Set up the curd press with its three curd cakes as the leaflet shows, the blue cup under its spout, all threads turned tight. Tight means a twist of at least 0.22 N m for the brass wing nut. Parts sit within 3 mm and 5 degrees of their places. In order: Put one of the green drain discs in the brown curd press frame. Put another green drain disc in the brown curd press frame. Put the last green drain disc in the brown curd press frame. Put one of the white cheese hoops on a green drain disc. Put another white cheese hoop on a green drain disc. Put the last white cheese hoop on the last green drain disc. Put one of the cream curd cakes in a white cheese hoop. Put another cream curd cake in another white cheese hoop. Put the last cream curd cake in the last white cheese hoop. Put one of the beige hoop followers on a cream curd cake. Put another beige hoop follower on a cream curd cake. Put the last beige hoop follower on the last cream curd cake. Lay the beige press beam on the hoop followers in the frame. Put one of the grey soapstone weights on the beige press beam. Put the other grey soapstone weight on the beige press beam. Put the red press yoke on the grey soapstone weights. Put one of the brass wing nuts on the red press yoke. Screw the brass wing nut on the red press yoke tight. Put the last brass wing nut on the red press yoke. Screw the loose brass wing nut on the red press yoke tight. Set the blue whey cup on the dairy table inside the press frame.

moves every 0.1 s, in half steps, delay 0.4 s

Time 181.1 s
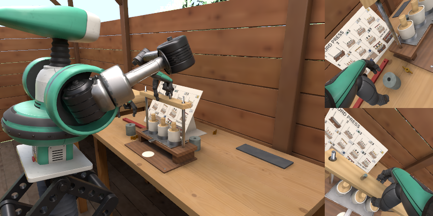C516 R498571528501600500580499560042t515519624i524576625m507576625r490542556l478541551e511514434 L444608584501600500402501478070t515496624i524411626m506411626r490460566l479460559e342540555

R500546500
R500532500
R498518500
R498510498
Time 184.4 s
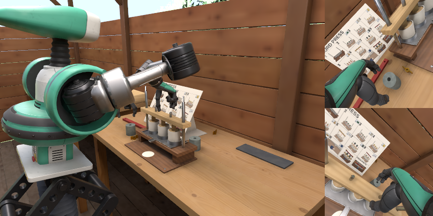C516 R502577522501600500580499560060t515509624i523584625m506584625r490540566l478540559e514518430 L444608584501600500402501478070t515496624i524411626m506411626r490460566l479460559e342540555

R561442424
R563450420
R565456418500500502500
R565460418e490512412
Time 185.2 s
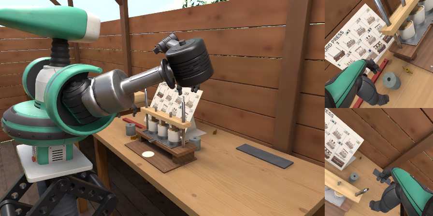C516 R528551490501600501580499560060t515509624i523584625m506584625r490540566l479539559e516515390 L444608584501600500402501478070t515496624i524411626m506411626r490460566l479460559e342540555

R556470434
R539478453
R518490477
R506496496
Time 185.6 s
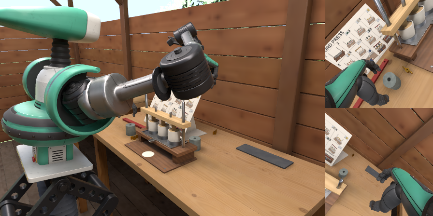C516 R541543473501600501580499559060t515509624i523584625m506584625r490540566l479539559e512519376 L444608584501600500402501478070t515496624i524411626m506411626r490460566l479460559e342540555

hold
hold
L516524495
L527548490
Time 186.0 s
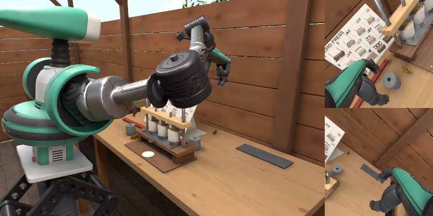C516 R546540467501600500580499559060t515509624i523584625m506584625r490540566l479539559e511521372 L444608584501600500402501478070t515496624i524411626m506411626r490460566l479460559e342540555

L525568490
L512568495
L502560498
L500544500
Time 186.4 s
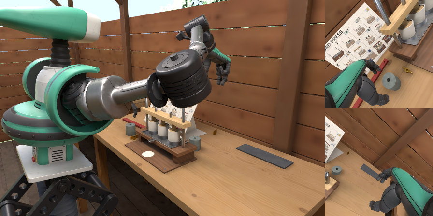C516 R546540467501600500580499559060t515509624i523584625m506584625r490540566l479539559e511521373 L447612583501600500402501478070t515496624i524411626m506411626r490460566l479460559e345543557

L500524500
hold
hold
hold
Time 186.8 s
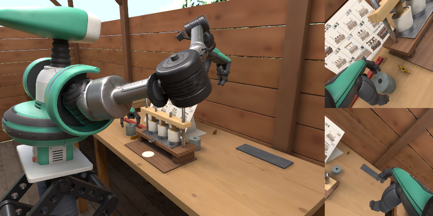C516 R546540467501600500580499559060t515509624i523584625m506584625r490540566l479539559e511521373 L449624583501600500402500478070t515496624i524411626m506411626r490460566l479460559e348547558

Lt500495500i500504500m500505500
hold
Lt500495500i500504500m500505500
Lt500495500i500504500m500505500
Lt500495500i500504500m500505500
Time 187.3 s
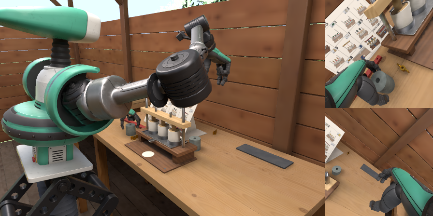C516 R546540467501600500580499559060t515509624i523584625m506584625r490540566l479539559e511521373 L449626582501600500403501478068t515495624i524412626m506412626r490460566l479460559e348548558

Lt500496500i500504500m500505500
Lt500496500i500505500m500500499
Lt500496500i500500499
Lt500493500i500503500m500505499r500500499
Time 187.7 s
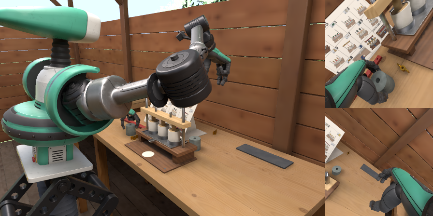C516 R546540467501600500580499559060t515509624i523584625m506584625r490540566l479539559e511521373 L449626583501600500403501478057t515489624i524417626m506418626r490460566l479460559e348548558

Lt501485498i499508499m500510498r500500497l500500498
Lt501478496i499513499m500514497
Lr500500497l501500497
L500488500t501477495i499513498m500514497r500500497
L502466500r500500497l501500498
L518438499r500500497l500500498
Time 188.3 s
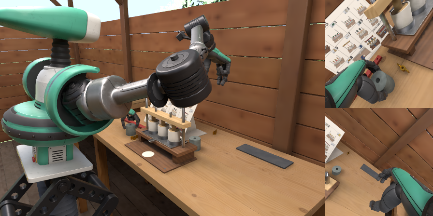C516 R546540467501600500580499559060t515509624i523584625m506584625r490540566l479539559e511521373 L449626583501600500403501478052t515485625i524419625m506419625r490460565l479460559e348548558

L540416495
L562406494i498511499r500499497l500500498e531500516
R500500498 L578408495
L586418494l500499498
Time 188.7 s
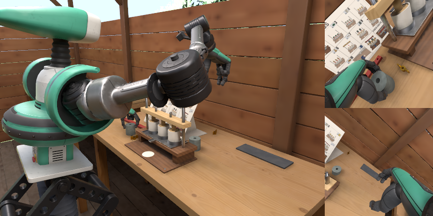C516 R546540467501600500580499559060t515509624i523584625m506584625r490540566l479539559e511521373 L449622583500600500403500478050t515485624i524421625m506420625r490460561l479460555e348546558

L590428492
L592428492r499499499
L594426490
R500500498502500500500 L591426486r500499499l500499499
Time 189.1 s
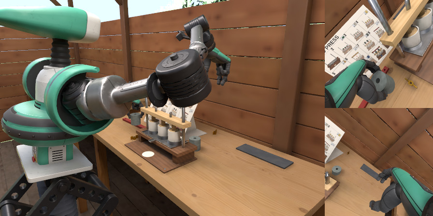C516 R546540467501600500580499559060t515509624i523584625m506584625r490540566l479539559e511521373 L462605581501600500402501478050t515485624i524420625m506420625r491460558l479460553e357548562

L591428480e593490510
L582430470e584486504
L573430457r499498499e576480501
L550434437
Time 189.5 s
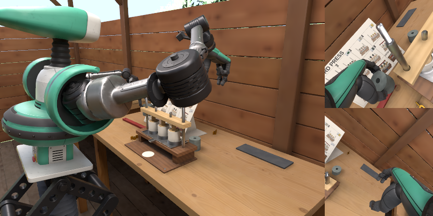C516 R546540467501600500580499559060t515509624i523584625m506584625r490540566l479539559e511521373 L481591579500600500403500478050t515485624i524420625m506420625r490459557l478459552e375550566

L521438416
L492444402
L473448398
L465460400
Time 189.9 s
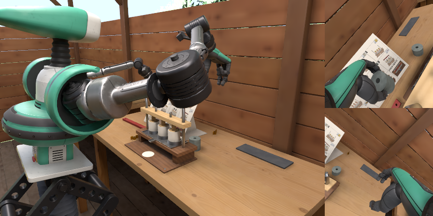C516 R546541467501600501581499559060t515509624i523584625m506584625r490540566l479539559e511521372 L497577572500600500403500478050t515485624i524420625m506420625r490457556l478458551e391547566

R498498500 L464472408
L471490430
L481508455e492498501
L489518479e492500501
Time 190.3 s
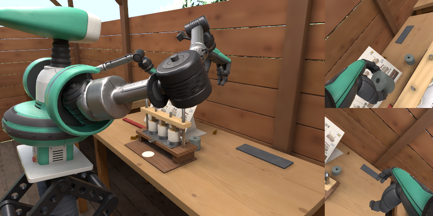C516 R546540467501600501580499559060t515509624i523584625m506584625r490540566l479539559e511521372 L495567553501600500403501478050t515485624i524420625m506420625r490457556l478458551e391544566

L495510490
hold
hold
hold
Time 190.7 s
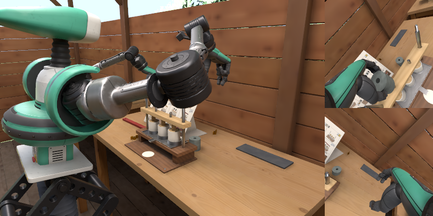C516 R546540467501600501580499559060t515509624i523584625m506584625r490540566l479539559e511521372 L490566540501600500403501478050t515485624i524420625m506420625r490457556l478458551e389544567

L498506500
L498514500498500500500
L500518500
L500512500
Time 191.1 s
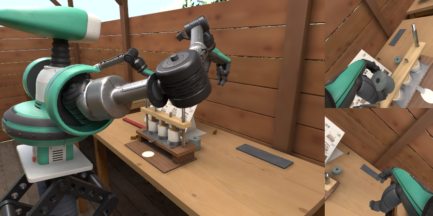C516 R546540467501600501580499559060t515509624i523584625m506584625r490540566l479539559e511521372 L489567540501600500403501478050t515485624i524420625m506420625r490457556l478458551e390544567

L500510500
L498508500
L498514498
L498520498
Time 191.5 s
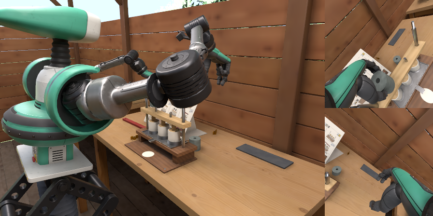C516 R546540467501600501580499559060t515509624i523584625m506584625r490540566l479539559e511521372 L490571540500600499403500478050t515485624i524420625m506420625r490457556l478458551e389545567

L500520498
L500514500
L500508500
L498504500
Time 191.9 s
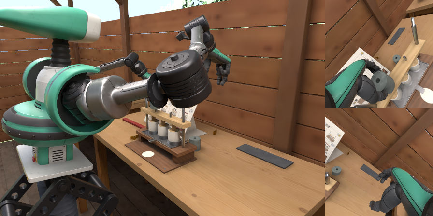C516 R546540467501600501580499559060t515509624i523584625m506584625r490540566l479539559e511521372 L489574540500600499403500478050t515485624i524420625m506420625r490457556l478458551e388547566

hold
hold
hold
L500500500t500488498i500506499m500506499
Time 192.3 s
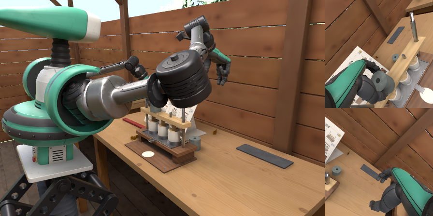C516 R546540467501600501580499559060t515509624i523584625m506584625r490540566l479539559e511521372 L490577540500600499403500478050t515485624i524420625m506420625r490457556l478458551e388548566

Lt500499500i500501500m500501500
Lt500501500i500499500m500499500
Lt500501500i500498500m500498500
Lt500501500i500497500m500498500
Lt500502500i500497500m500497500
Lt500509500i500492500m500492500r500502504l501502502
Lm500493500l501502503
Lt500506500r500502507l501502506
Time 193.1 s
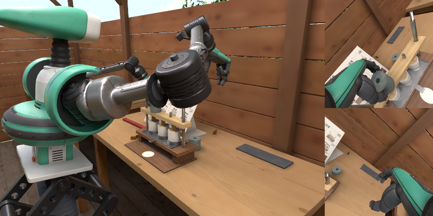C516 R546540467501600501580499559060t515509624i523584625m506584625r490540566l479539559e511521372 L489577540501600499403500478056t515488624i524417625m506418625r490457556l478458551e388548566

hold
Lr500500504l500501503
Ll500500502
L500498500t500499500r500500502
Ll500500502
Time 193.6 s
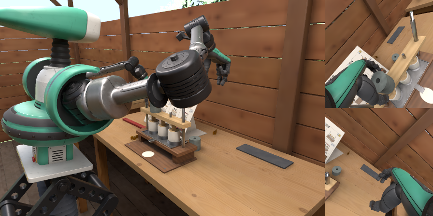C516 R546540467501600501580499559060t515509624i523584625m506584625r490540566l479539559e511521372 L489577540501600499403500478071t515496624i524410625m506411625r490459562l479461556e388548566

L502486498
L504464494r500500501
L515452483
L530458466500498500500
L553480454500492504500e577484489
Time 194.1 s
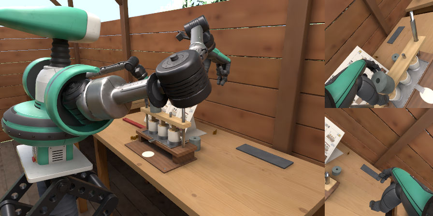C516 R546540467501600501580499559060t515509624i523584625m506584625r490540566l479539559e511521372 L489577540500600499403500478071t515496624i524410625m506411625r490459565l478461559e388548566

L573504451499486508500e601488477
L590526464497480512500e608494467
L597540486495476512500
L596552504495472512500
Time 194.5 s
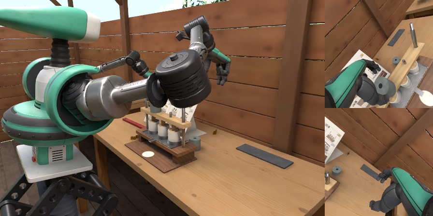C516 R546540467501600501580499559060t515509624i523584625m506584625r490540566l479539559e511521372 L494569535501600499403500477071t515496624i524410625m506411625r490459566l478461560e398545565

L591560512495468512500
L585570508495468512500
L576578501495470510500
L564588494497476508500
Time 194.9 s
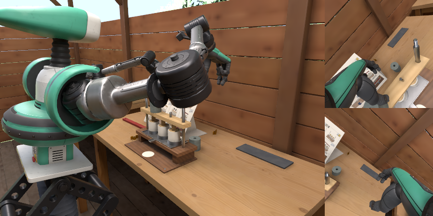C516 R546540467501600501580499559060t515509624i523584625m506584625r490540566l479539559e511521372 L509573529493600496407492465071t515496624i524410625m506411625r490459566l478461560e414544559

L550592493498484504500
L532590494e526530466
L516578497e509526483
L504554500
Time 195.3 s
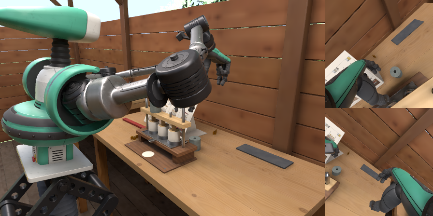C516 R546540467501600501580499559060t515509624i523584625m506584625r490540566l479539559e511521372 L526587530485598490417481447071t515496624i524410625m506410625r490459566l478461560e432547547

L500526500
hold
hold
L500500500
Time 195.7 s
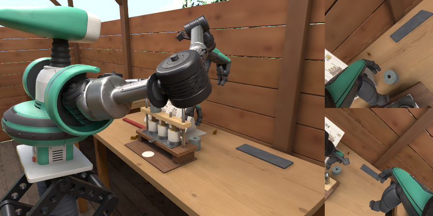C516 R546540467501600501580499559060t515509624i523584625m506584625r490540566l479539559e511521372 L534606528483598488422479442071t515496624i524410625m506410625r490459566l478461560e438553539

L502504502
L514524501
L526546500
L524564498
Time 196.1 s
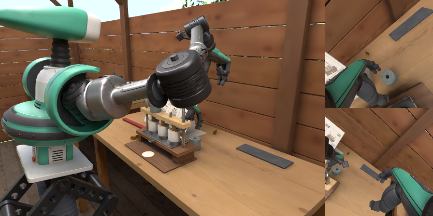C516 R546540467501600501580499559060t515509624i523584625m506584625r490540566l479539559e511521372 L534608528484598488422479441071t515496624i524410625m506410625r490459566l478461560e438554539

L512568499
L504560502
L500544500
L500524500
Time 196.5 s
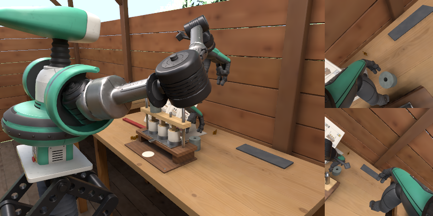C516 R546540467501600501580499559060t515509624i523584625m506584625r490540566l479539559e511521372 L537616528483598487422479442071t515496624i524410625m506410625r490459566l478461560e441557533

hold
hold
hold
Lt500495500i500505500m500505500
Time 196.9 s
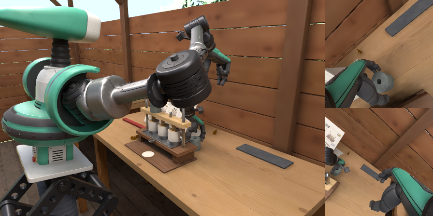C516 R546540467501600501580499559060t515509624i523584625m506584625r490540566l479539559e511521372 L538625528483598487422479442071t515496624i524410625m506410625r490459566l478461560e442561531

hold
Lt500495500i500505500m500505500
Lt500495500i500505500m500505500
Li500505500m500505500
Lt500496500i500505500m500505500
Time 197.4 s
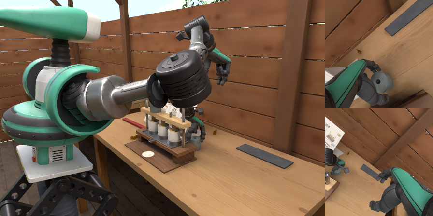C516 R546540467501600501580499559060t515509624i523584625m506584625r490540566l479539559e511521372 L538625528484598488422479441064t515492624i524414625m506414625r490459566l478461560e442561530

Lt499500500i499500500m500501500
Lt500492499i499504499m500504499r500500499l501500499
Lt501482498i499508499m500508498r500500497l501500497
Lt501476496i499512499m500511497
L498486500r500500497l501499497
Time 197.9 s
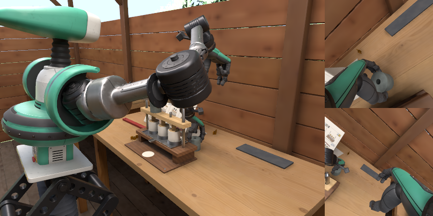C516 R546540467501600501580499559060t515509624i523584625m506584625r490540566l479539559e511521372 L538625528484598488422479441055t515488624i524419625m506419625r490459566l478461560e442561530

L498464500t501477496i499513499m500513498r500500497l501499497
L494432498
L484402495500504500500m500513497r500500497l500500498e485458539
L472386494500512500500e475452550
L464382496500520500500t502477496r500499497l500500498e469454552
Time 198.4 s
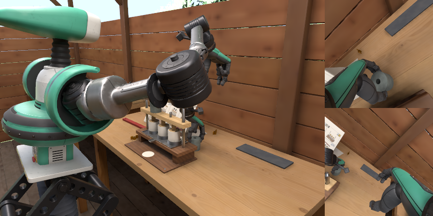C516 R546540467501600501580499559060t515509624i523584625m506584625r490540566l479539559e511521372 L538623528483598488422479441052t515486624i524420625m506419625r490459562l479460556e442560531

L460384503498526500500e465458548
L461384513498530502500e467456542
L463382518500532502500r500499498l500499499e470454534
L461384517500532502500e470454530
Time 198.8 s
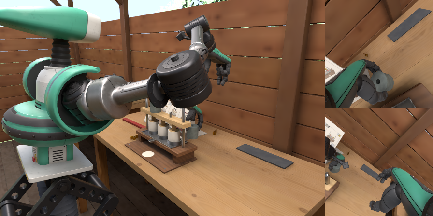C516 R546540467501600501580499559060t515509624i523584625m506584625r490540566l479539559e511521372 L534606528483598489419480445052t515486624i524420626m506420625r490459559l479460554e439554538

L454392499500530500500
L442408472498526500500r500499499l500499499
L434432446498518502500
L435454430
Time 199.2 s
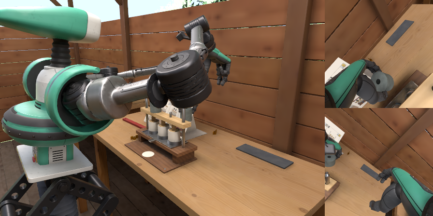C516 R546540467501600501580499559060t515509624i523584625m506584625r490540566l479539559e511521372 L525580531481598493408480466052t515486624i524420626m506420625r490458557l478460552e431544548

L446478435
L463498452
L478510473
hold
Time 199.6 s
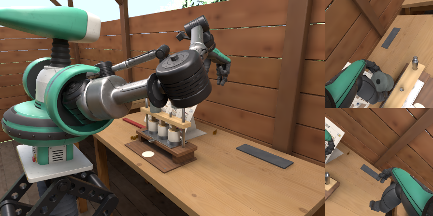C516 R546540467501600501580499559060t515509624i523584625m506584625r490540566l479539559e511521372 L513566522480598495405480478052t515486624i524420626m506420625r490457556l478459551e425540553

hold
hold
L500496498500502500500
hold
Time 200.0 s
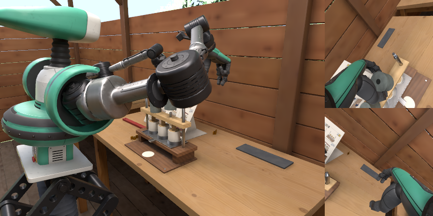C516 R546540467501600501580499559060t515509624i523584625m506584625r490540566l479539559e511521372 L508567516480598495405479478052t515486624i524420626m506420625r490457556l478459551e424541554

hold
L498506500500500498500
L498514498500500496500
L498516498500500496500e490506507
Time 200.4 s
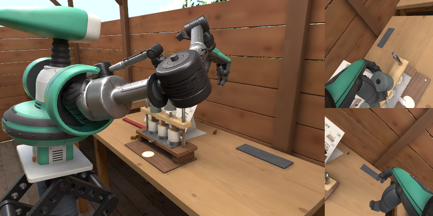C516 R546540467501600501580499559060t515509624i523584625m506584625r490540566l479539559e511521372 L508567516479598495405479479052t515486624i524420626m506420625r490457556l478459551e424541554

L500512500e492502505
L500510500
L500510500
L498516498
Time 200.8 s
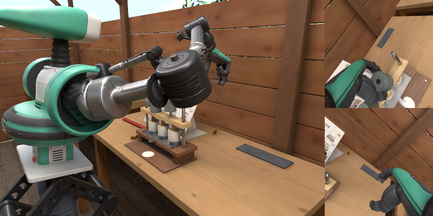C516 R546540467501600501580499559060t515509624i523584625m506584625r490540566l479539559e511521372 L508570516481598495404481479052t515486624i524420626m506420625r490457556l478459551e422542555

L498520498
L500518500
L500512500
L500508500
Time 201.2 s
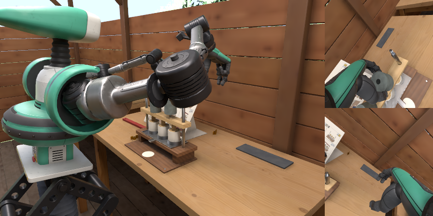C516 R546540467501600501580499559060t515509624i523584625m506584625r490540566l479539559e511521372 L508573516482598495404481479052t515486624i524420626m506420625r490457556l478459551e422543555

L498506500
hold
hold
L500500500t501482498i499509499m500509498
